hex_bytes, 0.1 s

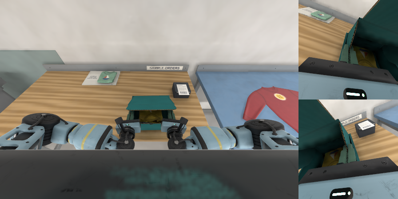R 120 487 316, 5 24 97, 99 9 -7, 3. L -102 495 315, -2 27 96, 100 -8 5, 3. Base. Head 0 50. Camera 626, 0 77 64, 100 0 0

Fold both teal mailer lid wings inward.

800800800800800800F868037F38007FA80A815C8F800800800800800
